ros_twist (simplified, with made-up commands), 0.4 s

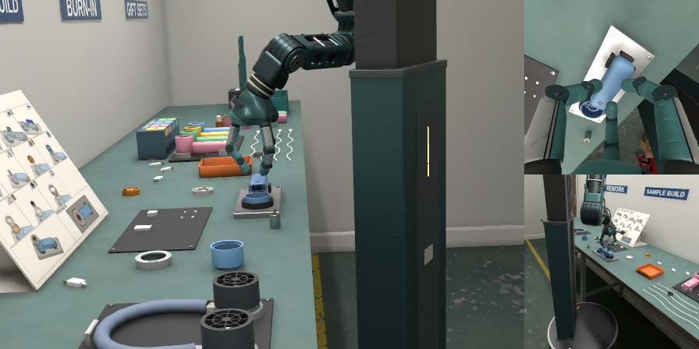R 154 113 74, 0 0 -100, -85 -52 0, 32, tips 0 -24 152, 21 12 152, -22 13 152. Base. Camera -669 1327 379, 54 -81 -21, -84 -55 -5

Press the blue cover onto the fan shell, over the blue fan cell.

twist: {linear: {x: 0.000, y: 0.000, z: -0.009}, angular: {x: 0.00, y: 0.00, z: 0.00}}
gripper: {position: 0.019}
thumb: {thumb_x: 0.000, thumb_y: 0.014, thumb_z: 0.000}
index: {index_x: -0.011, index_y: -0.006, index_z: 0.000}
middle: {middle_x: 0.011, middle_y: -0.006, middle_z: 0.000}
cmd_vel: {linear: {x: 0.000, y: 0.000}, angular: {z: 0.000}}
